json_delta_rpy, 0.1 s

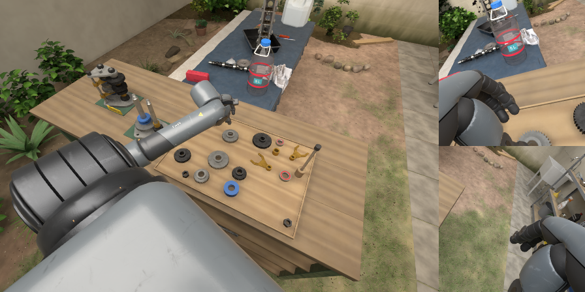R 486 -380 332, 0 0 -100, 100 0 0, 96, tips 17 -13 122, 29 106 123, 6 107 125, -18 107 121. L 539 398 162, 15 -24 -96, -84 -55 0, 37, tips 17 -20 123, 26 -74 124, 6 -73 124, -13 -40 67. Base. Head 43 54. Camera 103 50 720, 43 40 -81, 68 -73 0

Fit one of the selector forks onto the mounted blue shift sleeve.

{"left": {"position": {"x": 10.6, "y": -21.3, "z": -5.6}, "rotation": {"roll": 1.2, "pitch": 0.2, "yaw": -1.3}}}
